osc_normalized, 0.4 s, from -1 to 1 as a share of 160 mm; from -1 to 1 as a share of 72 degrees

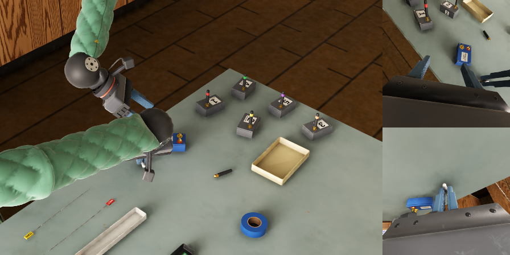R 707 -208 821, -13 48 -87, -97 -26 0, 7. L 716 -79 857, 76 0 -65, 0 -100 0, 76. Camera 749 -1383 1879, 5 77 -63, 100 -2 5

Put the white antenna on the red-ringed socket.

[0.052, 0.034, 0.247, -0.120, -0.025, -0.023, 1.00, 0.000, 0.000, 0.000, 0.000, 0.000, 0.000, -0.38]
